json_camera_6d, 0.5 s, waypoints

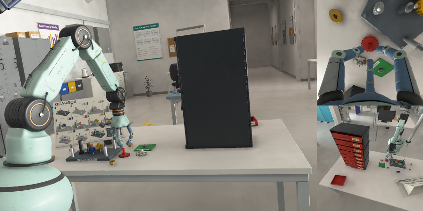R -181 193 1484, 12 98 16, 16 -18 97, 34, tips 0 -25 146, 21 12 146, -21 12 146. Base. Camera 472, -12 -98 -16
{"arm": {"position": [-0.181, 0.193, 1.484], "rotation": [-0.980, 0.091, 0.176, 0.158, -0.177, 0.971], "gripper": 0.034, "thumb": [0.000, -0.025, 0.146], "index": [0.021, 0.012, 0.146], "middle": [-0.021, 0.012, 0.146]}, "base": [0.000, 0.000, 0.000]}

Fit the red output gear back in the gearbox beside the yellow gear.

{"arm": {"position": [-0.178, 0.219, 1.488], "rotation": [-0.980, 0.091, 0.176, 0.158, -0.177, 0.971], "gripper": 0.021, "thumb": [0.000, -0.019, 0.145], "index": [0.013, 0.008, 0.144], "middle": [-0.013, 0.008, 0.144]}, "base": [0.000, 0.000, 0.000]}
